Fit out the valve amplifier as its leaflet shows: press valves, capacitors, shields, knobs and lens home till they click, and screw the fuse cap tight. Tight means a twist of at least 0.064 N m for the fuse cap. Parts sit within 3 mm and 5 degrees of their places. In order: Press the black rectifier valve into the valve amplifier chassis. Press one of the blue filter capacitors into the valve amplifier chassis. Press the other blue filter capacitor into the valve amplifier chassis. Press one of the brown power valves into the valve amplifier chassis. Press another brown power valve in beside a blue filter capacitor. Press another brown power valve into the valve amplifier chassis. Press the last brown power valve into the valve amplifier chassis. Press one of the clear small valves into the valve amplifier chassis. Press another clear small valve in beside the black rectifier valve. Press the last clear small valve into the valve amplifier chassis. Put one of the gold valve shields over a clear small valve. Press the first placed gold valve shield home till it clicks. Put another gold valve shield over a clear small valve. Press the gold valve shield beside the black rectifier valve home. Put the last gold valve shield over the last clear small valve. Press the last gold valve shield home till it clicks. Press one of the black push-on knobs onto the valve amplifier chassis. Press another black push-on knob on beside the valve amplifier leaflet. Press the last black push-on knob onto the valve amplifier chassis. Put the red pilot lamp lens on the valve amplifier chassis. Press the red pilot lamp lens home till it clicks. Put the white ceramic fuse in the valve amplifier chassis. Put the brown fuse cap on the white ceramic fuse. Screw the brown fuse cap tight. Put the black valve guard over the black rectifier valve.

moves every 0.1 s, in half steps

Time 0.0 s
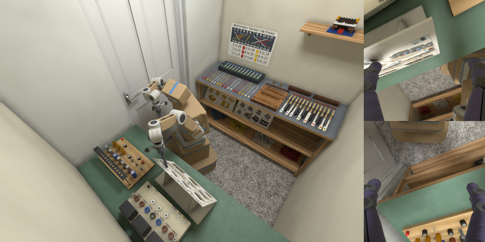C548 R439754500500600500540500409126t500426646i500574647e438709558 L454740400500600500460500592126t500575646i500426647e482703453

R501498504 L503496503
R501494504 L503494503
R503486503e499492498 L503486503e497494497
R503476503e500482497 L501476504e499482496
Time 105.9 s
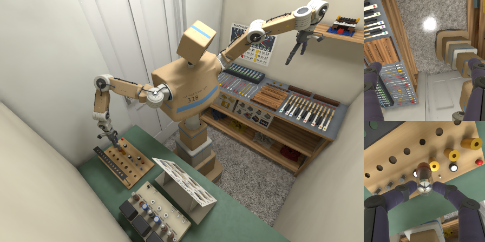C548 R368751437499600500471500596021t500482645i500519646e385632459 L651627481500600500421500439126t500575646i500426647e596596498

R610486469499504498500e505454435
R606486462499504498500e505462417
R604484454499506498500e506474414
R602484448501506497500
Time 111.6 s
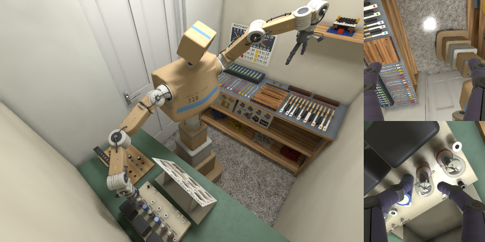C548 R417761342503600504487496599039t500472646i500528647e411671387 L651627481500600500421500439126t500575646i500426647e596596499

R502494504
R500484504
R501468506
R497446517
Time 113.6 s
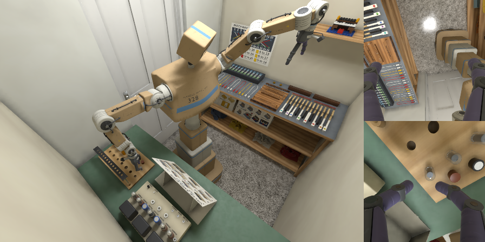C548 R405775404501600500483500599033t500475646i500524647e394650401 L651627481500600500421500439126t500575646i500426647e596596499

R497514517
R500506509
hold
hold
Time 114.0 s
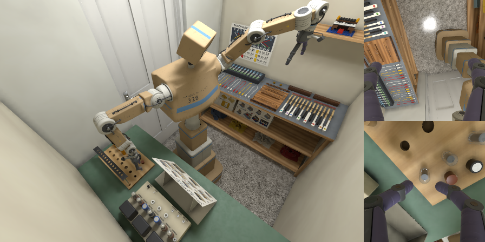C548 R405778406501600500483500599033t500475646i500524647e395652401 L651627481500600500421500439126t500575646i500426647e596596499

hold
hold
hold
R500498500
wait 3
R500508504
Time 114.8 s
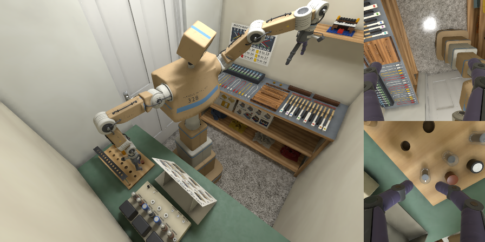C548 R405778406501600500483500599033t500475646i500524647e395652401 L651627481500600500421500439126t500575646i500426647e596596499

R502520504
R502528504499500503500
R501530502t500505500i500495500
R501524502
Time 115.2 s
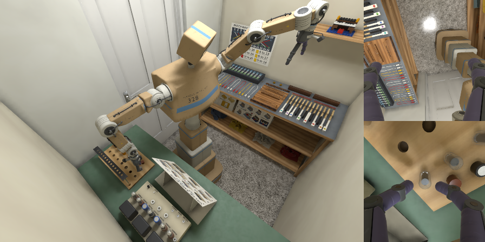C548 R405784406500600500483500599031t500476646i500524647e395658400 L651627481500600500421500439126t500575646i500426647e596596499

R499514503t500505500i500495500
Rt500505500i500495500
R499500503t500504500i500495500
R501498502t500505500i500495500
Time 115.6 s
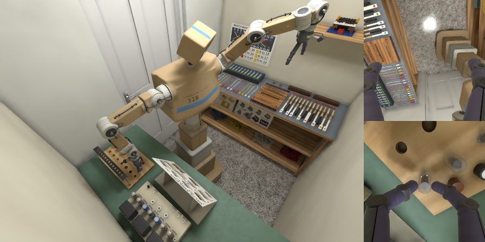C548 R405786406500600500483500599019t500483646i500518647e396660400 L651627481500600500421500439126t500575646i500426647e596596499

Rt500503499i500494498
Rt500512495i500481492
Rt500520490i500470484
R501494502t500522489i500467482
R501482502t500522489i500467482
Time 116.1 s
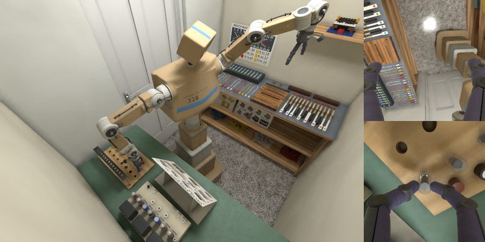C548 R405786406500600500483500599014t500485645i500516646e396660400 L651627481500600500421500439126t500575646i500426647e596596499

R504466498
R517452476500496500500
R533444450500494500500
R547448429500492500500
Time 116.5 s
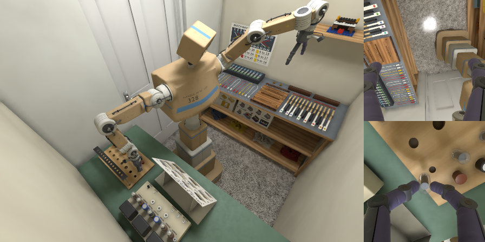C548 R409777401500600500481500598014t500485645i500516646e395652400 L651627481500600500421500439126t500575646i500426647e596596499

R554454416500490500500
R556458411500490500500
R557458408500490500500
R558464412500490500500
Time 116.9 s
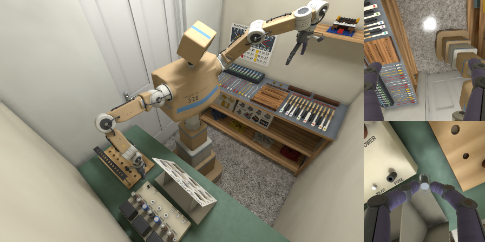C548 R420769382500600499474501597014t500485645i500516646e396651399 L651627481500600500421500439126t500575646i500426647e596596499

R558470412500490500500
R559482409501490502500
R559492405501488502500
R558500407500488500500
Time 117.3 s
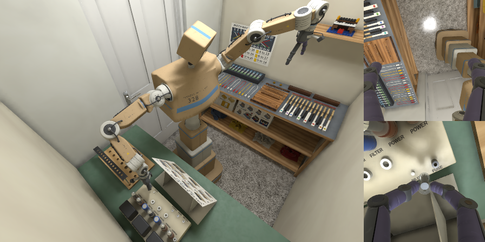C548 R433765363500600500467500594014t500485645i500516646e402662393 L651627481500600500421500439126t500575646i500426647e596596499

R558500407498490501500e571558450
R561500408498490501500
R562500406499488503500
R558502412499490503500
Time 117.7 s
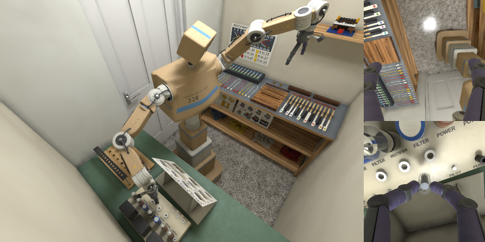C548 R446766343501600501460500591014t500485645i500516646e419673383 L651627481500600500421500439126t500575646i500426647e596596499

R555500418498490501500
R544500433496492502500
R533502450497494504500
R522504469497496504500e622498483
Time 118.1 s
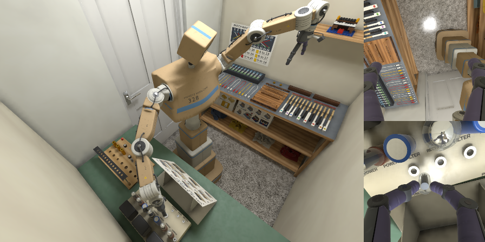C548 R456767328501600502455499589014t500485645i500516646e444675375 L651627481500600500421500439126t500575646i500426647e596595499

R514496475496496502500e596496494
R504490482e555498499
R500488491496498502500e527500500
Re509502500
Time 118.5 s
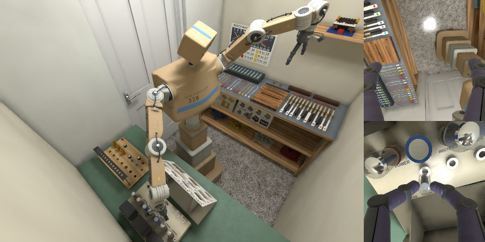C548 R458766324500600501453500588014t500485645i500516646e457674374 L652627481500600500421500439126t500575646i500426647e596596499

hold
hold
hold
R498508510
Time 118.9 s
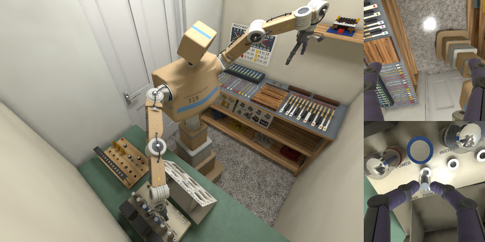C548 R458766323500600500453500588014t500485645i500516646e457674374 L651627481500600500421500439126t500575646i500426647e596596499

R497520513
R498524510501500502500
R500520509
R501516506500500500500
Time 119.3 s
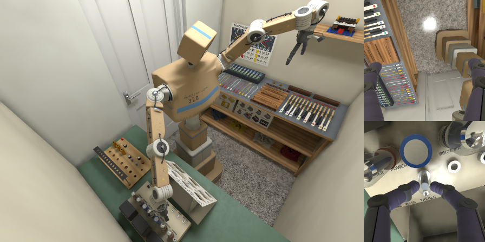C548 R457772324499600501453499588014t500485645i500516646e459678375 L651627481500600500421500439126t500575646i500426647e596596499

R499516507
R499516507
R499518507
R499516507
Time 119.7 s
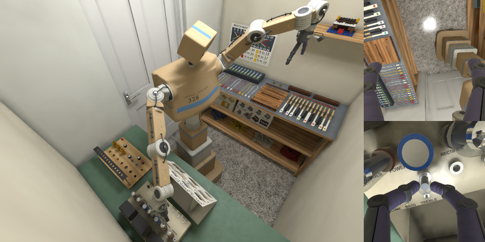C548 R458774324499600500453499588014t500486645i500516646e459680376 L652627482500600500421500439126t500575646i500426647e596596499

hold
hold
hold
R497506508t500511496i500482493
R497500508t500499500i500499500
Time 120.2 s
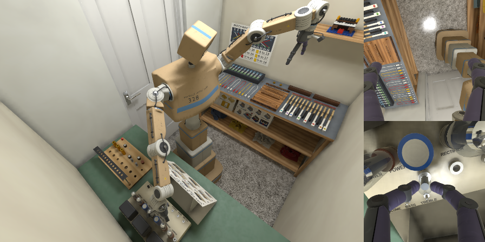C548 R458774324499600500453499588015t500485645i500516646e459680376 L652627481500600500421500439126t500575646i500426647e596596499

R497498508t500498500i500502500
R499496507t500497500i500504500
Rt500494500i500507500
R499492507t500492500
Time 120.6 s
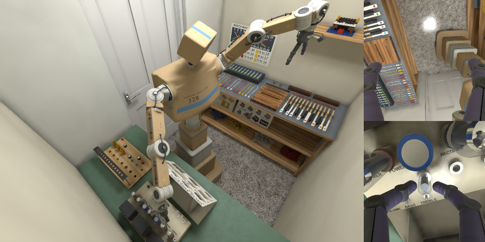C548 R457774324500600501453499588026t500479645i500522646e459680376 L651627481500600500421500439126t500575646i500426647e596596499

Rt500494501
hold
hold
hold
R500482504
